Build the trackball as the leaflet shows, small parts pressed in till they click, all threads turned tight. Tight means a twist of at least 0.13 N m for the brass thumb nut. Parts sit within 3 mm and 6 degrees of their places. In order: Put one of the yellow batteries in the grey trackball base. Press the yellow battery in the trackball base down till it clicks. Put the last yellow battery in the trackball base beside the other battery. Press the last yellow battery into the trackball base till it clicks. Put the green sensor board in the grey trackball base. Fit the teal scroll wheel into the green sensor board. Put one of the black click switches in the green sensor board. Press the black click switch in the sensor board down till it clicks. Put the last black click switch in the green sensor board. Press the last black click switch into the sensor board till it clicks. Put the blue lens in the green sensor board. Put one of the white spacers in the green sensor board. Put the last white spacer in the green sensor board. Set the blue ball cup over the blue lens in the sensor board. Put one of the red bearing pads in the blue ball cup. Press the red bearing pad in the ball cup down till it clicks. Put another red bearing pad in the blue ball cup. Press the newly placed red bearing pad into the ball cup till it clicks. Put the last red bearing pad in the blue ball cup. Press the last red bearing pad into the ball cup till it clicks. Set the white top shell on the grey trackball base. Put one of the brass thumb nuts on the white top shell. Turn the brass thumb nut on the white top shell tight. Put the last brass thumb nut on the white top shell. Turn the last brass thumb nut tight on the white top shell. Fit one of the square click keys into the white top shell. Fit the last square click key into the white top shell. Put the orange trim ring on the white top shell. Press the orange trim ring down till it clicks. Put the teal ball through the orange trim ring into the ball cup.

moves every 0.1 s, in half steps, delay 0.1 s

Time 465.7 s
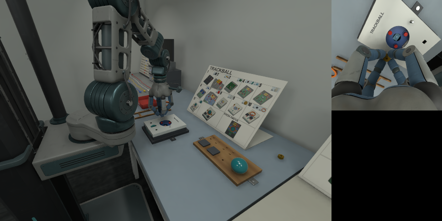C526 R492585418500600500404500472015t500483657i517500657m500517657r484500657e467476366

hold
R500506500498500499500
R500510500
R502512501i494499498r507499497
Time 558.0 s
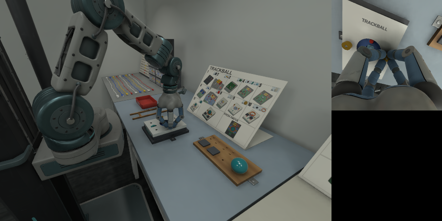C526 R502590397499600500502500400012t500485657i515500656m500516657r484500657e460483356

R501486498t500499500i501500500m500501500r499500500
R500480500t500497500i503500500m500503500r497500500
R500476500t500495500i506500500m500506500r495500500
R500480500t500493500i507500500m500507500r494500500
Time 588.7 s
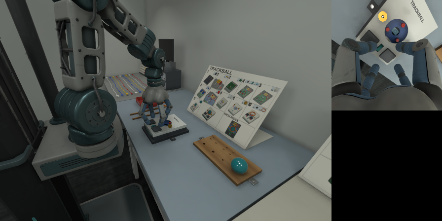C526 R487583399500600500546500411071t500454657i544500658m500544657r456500658e455475350

R513512604500492500500
R512512606500492500500
R514514607501492498500e533530583
R514514607503492499500
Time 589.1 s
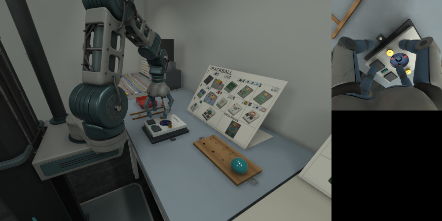C526 R490585421499600499551499414080t500451657i549500657m500549657r451500657e465479368

R512512606503490499500
R514512607503490499500
R512512606501492498500
R513512604501492498500
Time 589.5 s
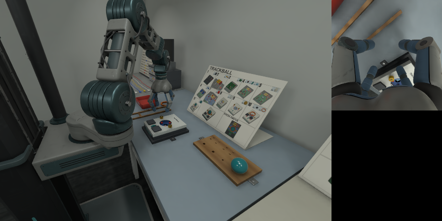C526 R493588444500600499557500418080t500451657i549500657m500549657r451500657e472486386

R515512605502492501500
R514512607502492501500
R513512604503492499500
R512514601501492498500e514548580
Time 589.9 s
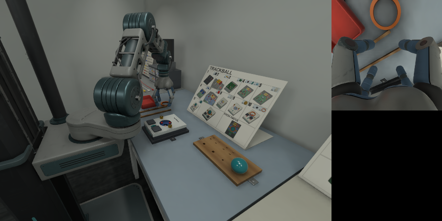C526 R495591467499600499562500421080t500451657i549500657m500549657r451500657e477494405

R512514592501492498500
R508522563
R503528533503498499500
R503520511
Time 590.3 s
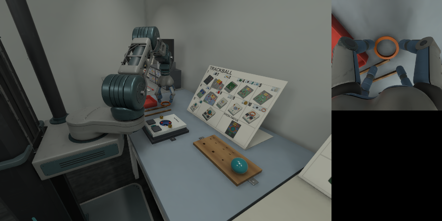C526 R497594485499600498566499425080t500451657i549500657m500549657r451500657e480503421

hold
R500500500
hold
hold
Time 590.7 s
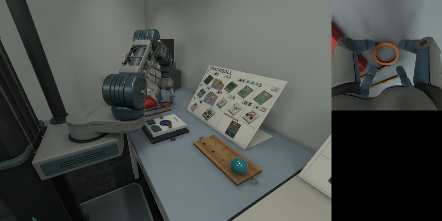C526 R497597487500600500566500425080t500451657i549500657m500549657r451500657e480505423

R498508499
R496516498
R496520498
R498518499
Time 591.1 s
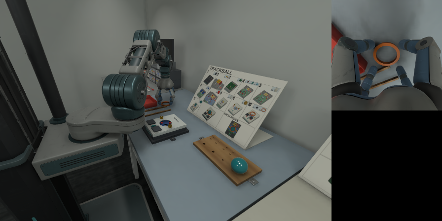C526 R497599487500600500566500425080t500451657i549500657m500549657r451500657e480505423

hold
hold
R500500500
hold
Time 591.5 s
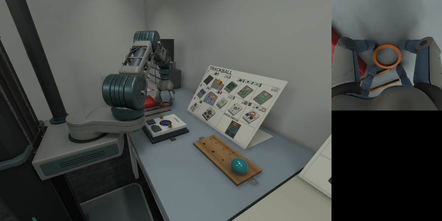C526 R497601487500600500566500425080t500451657i549500657m500549657r451500657e480506423

Rt500505500i495500500m500495500r505500500
hold
Rt500505500i495500500m500495500r505500500
Rt500505500i495500500m500495500r505500500
Rt500505500i495500500m500495500r505500500
